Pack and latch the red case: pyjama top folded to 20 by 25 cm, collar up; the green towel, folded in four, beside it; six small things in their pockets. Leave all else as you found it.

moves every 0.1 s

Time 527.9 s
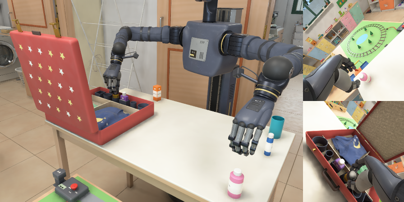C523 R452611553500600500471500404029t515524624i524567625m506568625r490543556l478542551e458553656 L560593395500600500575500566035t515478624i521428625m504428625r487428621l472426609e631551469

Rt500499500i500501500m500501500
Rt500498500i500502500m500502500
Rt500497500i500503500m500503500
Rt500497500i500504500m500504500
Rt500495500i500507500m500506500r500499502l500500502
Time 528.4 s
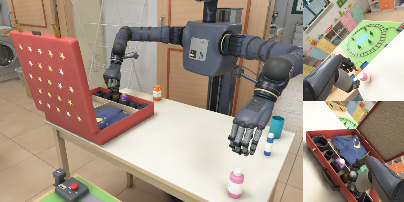C523 R452611553500600500471500404035t515521624i524570625m506571625r490543556l478542551e458553656 L560593395500600500575500566035t515478624i521428625m504428625r487428621l472426609e631551469

Rt500497500r500498506l501498505
Rr500499505l501497505
Rr500499503l501498505
Rr500498503l500500503
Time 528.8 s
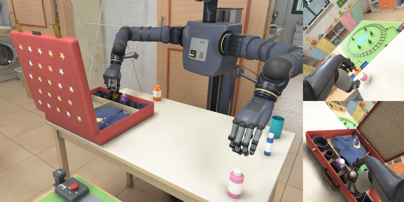C523 R452611553500600500471500404044t515517624i524576625m506576625r490541561l479539556e458553656 L560593395500600500575500566035t515478624i521428625m504428625r487428621l472426609e631551469

Rr500498503l500500502
Rr500499503l500500502
Rr500500502
hold
R500499500t500497500i500503500m500504500r500501501
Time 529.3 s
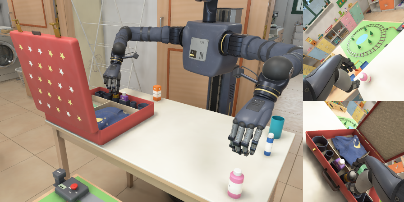C523 R452611553500600500471500404044t515517624i524576625m506576625r490539565l478539559e458553656 L560593395500600500575500566035t515478624i521428625m504428625r487428621l472426609e631551469

R500490501t500496500i500504500r500501501
R500480501e501488502
R502474501500497500500 Le500498500
R504473502500493500500e501490502
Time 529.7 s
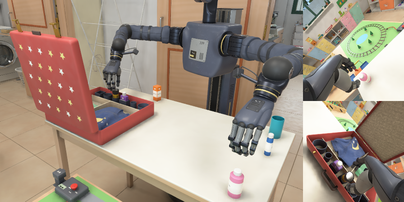C523 R452604553500600500473500404051t514514624i524580625m506580625r490540566l478540559e458548657 L560593395500600500575500566035t515478624i521428625m504428625r487428621l472426609e631551469

R510479506500488500500e502496508
R518488511500485499500
R524491513500484500500
R527494515500484500500
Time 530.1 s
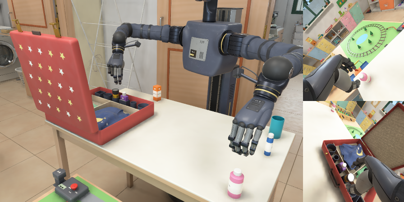C523 R459597557500600500493500400052t514513624i524580625m506580625r490540566l478540559e459547661 L560593395500600500575500566035t515478624i521428625m504428625r487428621l472426609e632551469

R528497514500484500500
R527499512500484499500
R527501510501483499500
R527501509501483500500
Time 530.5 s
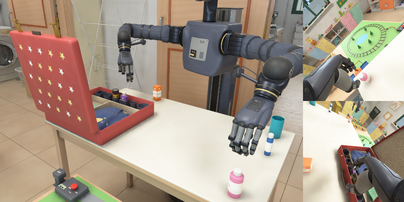C523 R471597563500600500518500402052t514513624i524580625m506580625r490540566l478540559e460549665 L560593395500600500575500566035t515478624i521428625m504428625r487428621l472426609e632551469

R528500509500484500500e501500502
R530500509500484499500e501497502
R531501509500484499500
R531502508500484500500
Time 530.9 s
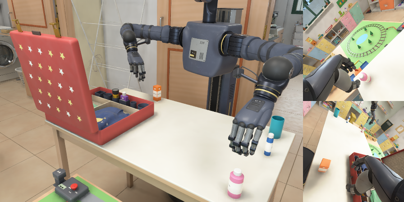C523 R484597567500600500541500409052t514513624i524580625m506580625r490540566l478540559e461549666 L561593395500600500575500566035t515478624i521428625m504428625r487428621l472426609e631552469

R532501508500484500500
R533503510500484500500
R533507511500485499500
R533512511500486499500
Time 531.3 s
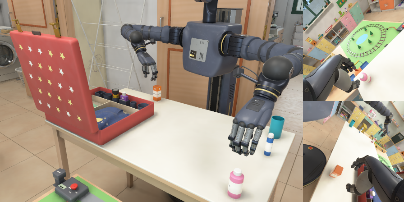C523 R498599571500600500562500421052t514513624i524580625m506580625r490540566l478540559e460550664 L560593395500600500575500566035t515478624i521428625m504428625r487428621l472426609e631551469

R526513509500490500500
R517512506501494500500
R508507503
R503502501500499500500
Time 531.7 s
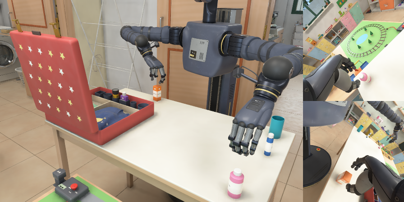C523 R506603574500600501570501428052t514513624i524580625m506580625r490540566l478540559e459552663 L560593395500600500575500566035t515478624i521428625m504428625r487428621l472426609e631551469

hold
hold
R501509500500500499500t501504500i500497500m500497500
R502519500t501505500i500498500m500499500
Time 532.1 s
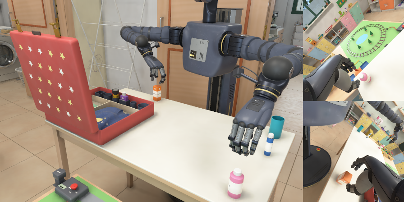C523 R506605574500600500570500428051t515514624i524580625m506580625r490540566l478540559e459553663 L560593395500600500575500566035t515478624i521428625m504428625r487428621l472426609e631551469

R501523500t501510499i499495499m500496499r500500498l501500499
R500521501t500502500i500499500m500499500r499500500l501500500
R500513501t500507500i499496500m500496500r500500499l500500499
Rt500496501i500500501m500500501r500500501l500500501
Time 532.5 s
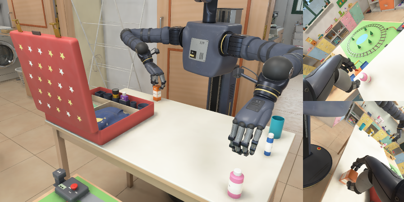C523 R507613574500600500570500429041t515520624i524576625m506577625r490540565l479540559e459557662 L560593395500600500575500566035t515478624i521428625m504428625r487428621l472426609e631551469

Rr500500501
R500500500
Rt500505500i500495500m500496500
Rt500506500i500494500m500495500
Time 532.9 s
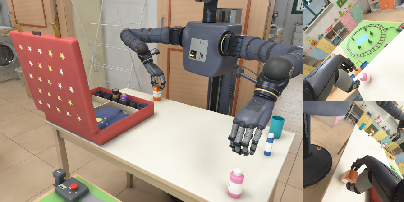C523 R507613574500600500570500428044t515517625i523576626m506577625r490540566l479539560e459557662 L560593395500600500575500566035t515478624i521428625m504428625r487428621l472426609e631551469

Ri500493500m500495500
Rt500505500i500493500m500495500
Rt500504500i500493500m500495500
Rt499500500i500499499m500495500
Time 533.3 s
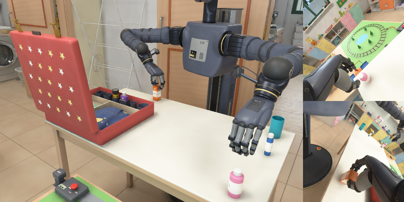C523 R507613574500600500570500428031t515523625i524569626m506570626r490540566l479539560e459557662 L560593395500600500575500566035t515478624i521428625m504428625r487428621l472426609e631551469

Rt500504499i500496499m500499500
R500500500t501509498i499495498m500498499r500500498l500500498
Rt501511498i499494499r500500497
Rm500497499l501500497
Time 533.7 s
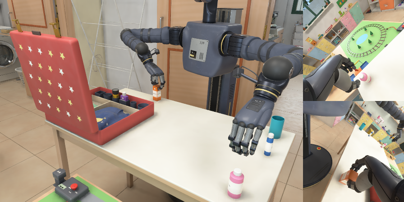C523 R507613574500600500570500429030t515523625i524568626m506569626r490540564l478540558e459557662 L560593395500600500575500566035t515478624i521428625m504428625r487428621l472426609e631551469

Rt501509498m500497499r500500497
Rr500500497l501501498
Rl500500498
R500498500r500500497l500500498
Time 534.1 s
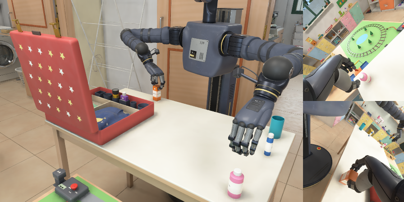C523 R507613574500600500570500429030t515523624i524568626m506569625r490540561l479540555e459557662 L560593395500600500575500566035t515478624i521428625m504428625r487428621l472426609e631551469

R500490500499501500500
R500481500r500501498l500501498
R498473500
R494467500500499500500
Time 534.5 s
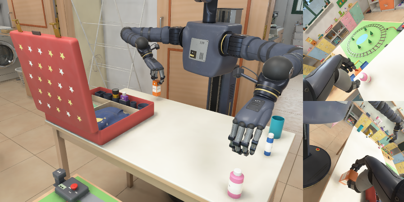C523 R506604574500600499569499428030t515523624i524568626m506569625r490541559l478541553e460554663 L560593395500600500575500566035t515478624i521428625m504428625r487428621l472426609e631551469

R484469501500498500500r500501499l500501499e502486506 Le500501500
R475475502
R469480502500499500500
R467484502500498500500
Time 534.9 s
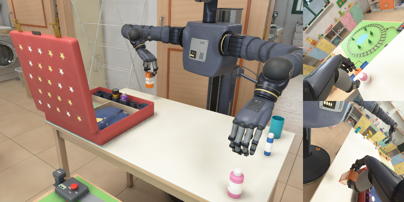C523 R495593574500600499571499430030t515523624i524568626m506569625r490541558l478542552e461550666 L561593395500600500575500566035t515478624i521428625m504428625r487428621l472426609e631552469

R465490501501498500500
R464494500501498500500
R463497500500498500500
R463498500500498500500
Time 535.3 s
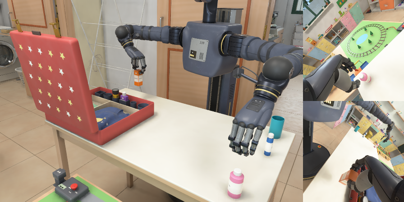C523 R479591574501600499573499432030t515523624i524568626m506569625r490541558l478542552e461551667 L560593395500600500575500566035t515478624i521428625m504428625r487428621l472426609e631552469

R463498500500498500500e498499494
R463498499500498501500e498497494
R463499499500498501500e497497491
R464498498
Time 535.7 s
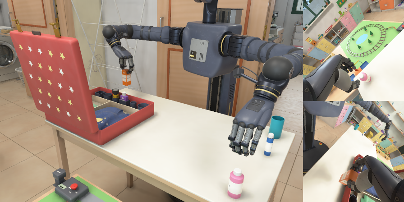C523 R463590574501600499575499434030t515523624i524568626m506569625r490541558l478542552e460550664 L560593395500600500575500566035t515478624i521428625m504428625r487428621l472426609e631552469

R463499498500498500500
R463500498
R463499498500498501500
R464499497500498501500
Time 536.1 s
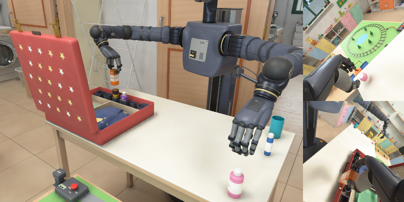C523 R447590573501600499577499436030t515523624i524568626m506569625r490541558l478542552e458551658 L560593395500600500575500566035t515478624i521428625m504428625r487428621l472426609e631552469

R464499497500498500500
R464501497501498500500
R467507497501498501500e497498476
R471514497500498501500
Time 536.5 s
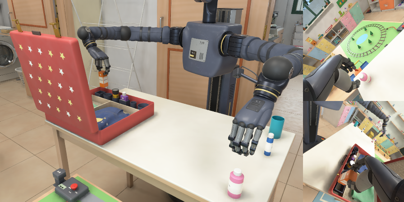C523 R432592571501600500579499439030t515523624i523568626m506569625r490541558l478542552e456551647 L560593395500600500575500566035t515478624i521428625m504428625r487428621l472426609e631552469

R480515498500498501500
R489513499
R496507500
hold
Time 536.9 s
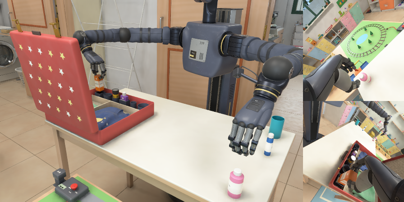C523 R428597571500600500580499440030t515523624i523568626m506569625r490541558l478542552e456553642 L560593395500600500575500566035t515478624i521428625m504428625r487428621l472426609e631552469

hold
hold
R500500500
R500502499
R500504499
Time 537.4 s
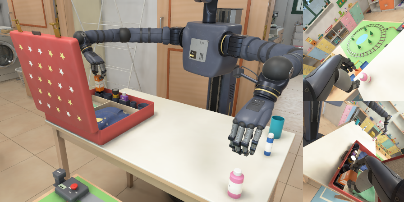C523 R428597571500600500580500440030t515523624i523568626m506569625r490541558l478542552e456553642 L560593395500600500575500566035t515478624i521428625m504428625r487428621l472426609e631552469

R501506499500501500500
R501506499
R500505500
R500505500
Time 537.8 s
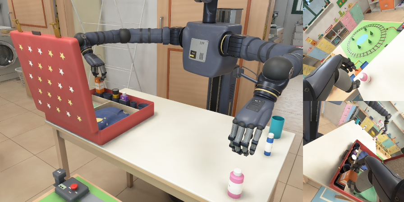C523 R428600570500600500579500439030t515523624i523568626m506569625r490541558l478542552e456554642 L560593395500600500575500566035t515478624i521428625m504428625r487428621l472426609e631552469

R500505500
R500505500
R500506500
R500506500
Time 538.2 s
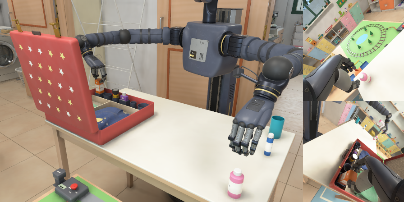C523 R428602570500600500579500439030t515523624i523568626m506569625r490541558l478542552e456555642 L560593395500600500575500566035t515478624i521428625m504428625r487428621l472426609e631552469

R500505500
R500505500
R501505500t502509499i500494499m500496498r500501499
R500505500
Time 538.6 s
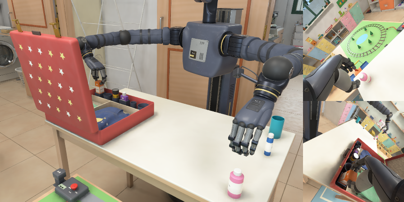C523 R428605570500600500579500439030t516523625i524568626m506569625r490542557l478542552e456556642 L560593395500600500575500566035t515478624i521428625m504428625r487428621l472426609e631552469

R500505500
R500506500
R500506500
R500506500
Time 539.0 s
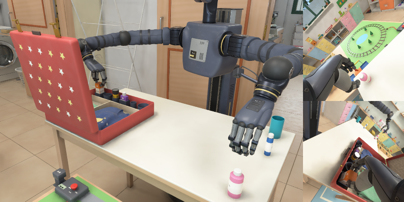C523 R428607570500600500579500439030t516523625i524568626m506568625r490542557l478542552e456558642 L560593395500600500575500566035t515478624i521428625m504428625r487428621l472426609e631552469

R500505500
R500505501
R500505501
R500505500
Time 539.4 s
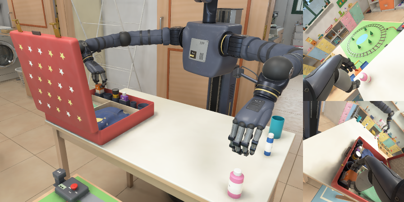C523 R428610571500600500579500439030t516523625i524568626m506568625r490542557l478542552e456559642 L560593395500600500575500566035t515478624i521428625m504428625r487428621l472426609e631552469

R500506500e500497500
R500506500e500497500
R500505500e501502501
R500503500
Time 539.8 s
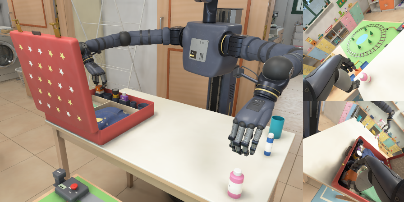C523 R428611570500600499579500439030t516523625i524568626m506568625r490542557l478542552e456559642 L561593395500600500575500566035t515478624i521428625m504428625r487428621l472426609e631552469

Rt499509498m499498500
hold
hold
R500500500
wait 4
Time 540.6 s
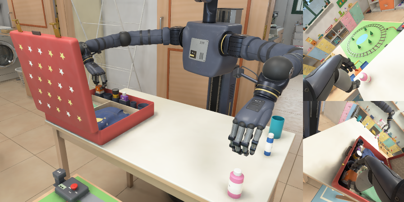C523 R428611570500600500579500439031t516523625i524568626m506569625r490542557l478542552e456559642 L560593395500600500575500566035t515478624i521428625m504428625r487428621l472426609e631552469

hold
Rt500505499i500497499m500499499
Rt499500500i500499500m500499500
Rt500498500i500502500m500502500
Rt500497500i500503500m500503500
Rt500496500i500504500m500505500
Rt500495500i500508500m500505500r500500502l500500501
Rt499498500i499506500l501498503
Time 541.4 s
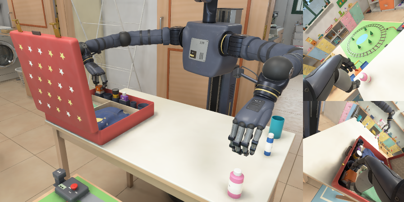C523 R428611570500600500579500439040t516518625i524573626m506573625r490542557l478542552e456559642 L560593395500600500575500566035t515478624i521428625m504428625r487428621l472426609e631552469

Ri499503499r500498506l500499502
Rl501497504
Rt500501500m501500500r499500504
Rr500500502l501499503
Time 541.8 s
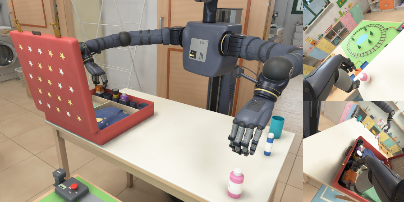C523 R428611570500600500579500439043t515518625i523576625m506575625r490541563l479539557e456559642 L560593395500600500575500566035t515478624i521428625m504428625r487428621l472426609e631552469

Rr500500502
Rl500500502
Rr500500502
Rl500500501
R500494501t500492499i500507500m500508500
R500483501
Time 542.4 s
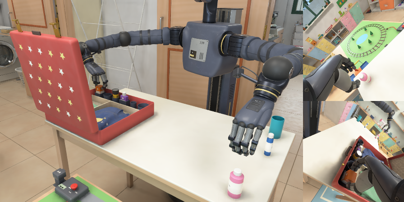C523 R428611570500600500579500439045t515517625i523577625m507576625r490541566l479539559e456558642 L560593395500600500575500566035t515478624i521428625m504428625r487428621l472426609e631552469

R499473500500503500500t500494500
R498467500499506499500
R494468501497510498500
R489472501496514497500
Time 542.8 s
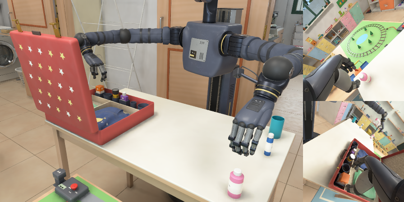C523 R427598570501600498574497433057t515511625i523582625m507583625r490541566l479539559e456554644 L561593395500600500575500566035t515478624i521428625m504428625r487428621l472426609e631552469

R483477502496516496500
R479479501496516496500e501491502
R476481500496516497500
R474482500495516497500
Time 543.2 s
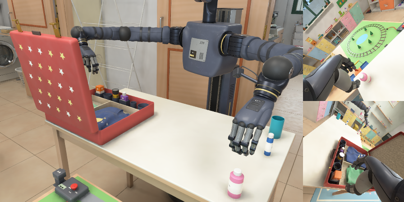C523 R418588571506599491555489417057t515511625i523582625m507583625r490541566l479539559e456551645 L560593395500600500575500566035t515478624i521428625m504428625r487428621l472426609e631552469

R474483500495516497500
R476485500495516498500
R478485500494515499500
R478485500492515499500
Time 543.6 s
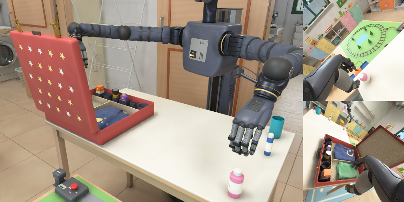C523 R408581570506598481534480408057t515511625i523582625m507583625r490541566l479539559e456550645 L560593395500600500575500566035t515478624i521428625m504428625r487428621l472426609e631552469

R477486499492515499500
R477487499492515500500
R477487498492515500500
R477488499492515500500
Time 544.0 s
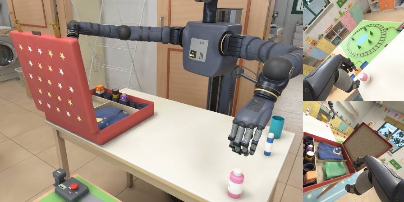C523 R397575569502595469512469406057t515511625i523582625m507583625r490541566l479539559e456550646 L560593395500600500575500566035t515478624i521428625m504428625r487428621l472426609e631552469

R476489498492515500500
R475490498492515500500e500499501
R475490497492515500500e499498500
R474491496492515500500e500499498
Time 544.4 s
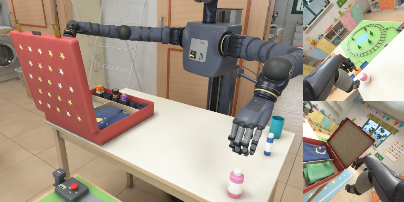C523 R386570567494591458491458410057t515511625i523582625m507583625r490541566l479539559e456550647 L560593395500600500575500566035t515478624i521428625m504428625r487428621l472426609e631552469

R478493496493513500500
R484496498495509500500
R491497498497505500500
R496499499
